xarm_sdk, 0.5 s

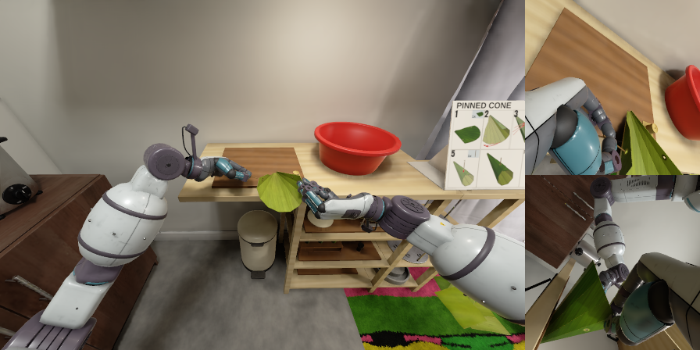R 671 -123 81, 80 59 14, -60 80 7, 0, tips 21 51 152, 25 65 154, 9 56 78. L 727 37 65, -12 -93 -36, -89 -6 45, 0, tips 24 -50 132, 28 -67 135, 9 -56 79. Base. Head 0 36. Camera 267 0 402, 81 0 -58, 0 -100 0
right.set_servo_cartesian([670.8, -122.6, 80.7, 26.8, 80.9, 63.4])
right.set_gripper_position(0)
right.move_thumb(21.3, 50.6, 152.2)
right.move_index(25.1, 64.9, 154.1)
right.move_middle(8.6, 55.7, 78.2)
left.set_servo_cartesian([727.3, 37.5, 64.5, 128.5, -55.0, -40.2])
left.set_gripper_position(0)
left.move_thumb(24.3, -49.7, 132.4)
left.move_index(27.6, -66.9, 135.0)
left.move_middle(8.8, -55.9, 78.6)
base.move(0.0, 0.0, 0.0)
head.move(0.0, 35.5)

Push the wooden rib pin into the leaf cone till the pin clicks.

right.set_servo_cartesian([670.7, -122.7, 80.8, 26.7, 80.9, 63.4])
right.move_thumb(30.1, 75.5, 142.0)
right.move_index(30.0, 40.9, 142.9)
right.move_middle(8.6, 55.7, 78.1)
left.set_servo_cartesian([720.5, 6.6, 56.8, 128.5, -55.0, -40.2])
left.move_thumb(25.4, -55.3, 130.1)
left.move_index(28.5, -61.7, 132.0)
left.move_middle(8.8, -55.9, 78.5)
base.move(-0.1, -0.1, 0.0)
